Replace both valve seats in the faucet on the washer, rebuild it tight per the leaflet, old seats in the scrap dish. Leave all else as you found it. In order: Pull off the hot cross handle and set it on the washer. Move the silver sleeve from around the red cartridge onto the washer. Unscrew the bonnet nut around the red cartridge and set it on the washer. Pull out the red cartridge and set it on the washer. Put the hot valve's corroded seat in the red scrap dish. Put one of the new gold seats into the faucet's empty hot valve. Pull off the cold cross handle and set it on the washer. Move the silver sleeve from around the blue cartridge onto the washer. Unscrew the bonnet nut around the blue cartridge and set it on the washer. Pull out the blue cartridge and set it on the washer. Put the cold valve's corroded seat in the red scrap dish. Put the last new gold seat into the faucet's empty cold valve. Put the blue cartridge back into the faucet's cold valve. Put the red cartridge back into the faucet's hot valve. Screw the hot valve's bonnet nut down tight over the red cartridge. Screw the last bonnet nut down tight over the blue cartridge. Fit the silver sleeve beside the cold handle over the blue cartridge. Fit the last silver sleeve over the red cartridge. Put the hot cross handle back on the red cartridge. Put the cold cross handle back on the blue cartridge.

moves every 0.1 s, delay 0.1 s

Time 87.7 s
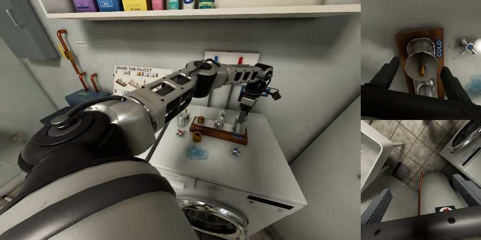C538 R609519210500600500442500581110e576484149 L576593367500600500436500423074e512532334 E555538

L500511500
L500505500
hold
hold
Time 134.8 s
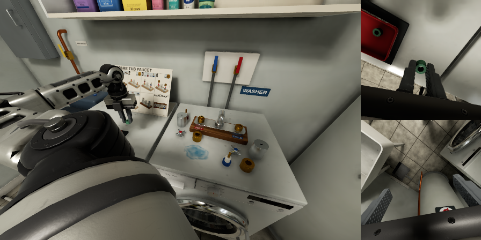C538 R609518210500600500442500581110e576484149 L434591359500600500600500503019e398543297 E555538

L449519497
L450520497
L453519497
L464515498e499505491
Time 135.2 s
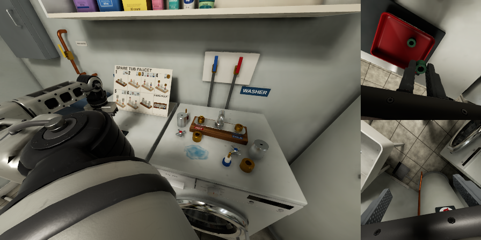C538 R609518210500600500442500581110e576484149 L412600358500600500600500503019e396544288 E555538

L477511499e500506495
L489506500
hold
hold
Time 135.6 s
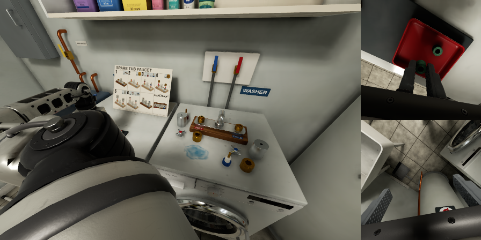C538 R609518210500600500442500581110e576484149 L400605357500600500600500503019e396545285 E555538

hold
L500512500
L499524500
L499522500
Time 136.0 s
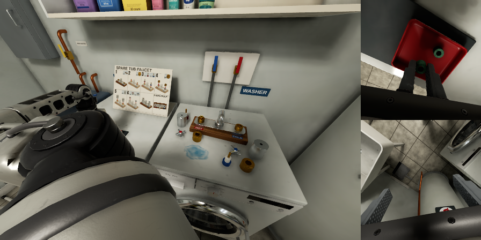C538 R609518210500600500442500581110e576484150 L400607357500600500600500503019e396546286 E555538

L500515500
L500509499
L500506500e501506499
L500503500
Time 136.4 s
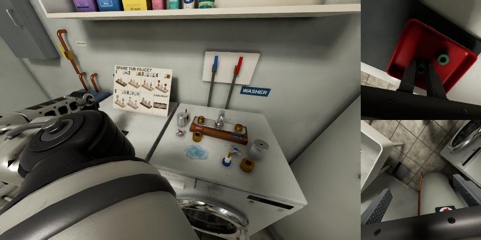C538 R609518210500600500442500581110e576484149 L400615357500600500600500503019e396548286 E555538

hold
hold
L500501500500500500511
hold
hold
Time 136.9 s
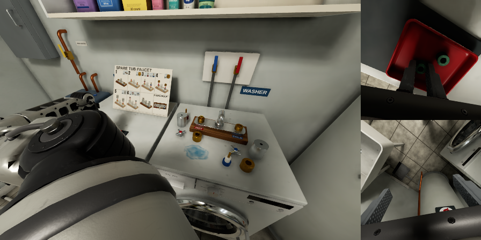C538 R609518210500600500442500581110e576484149 L400615357500600500600500503019e397549286 E555538

hold
L500496500
L500491500
L495488502
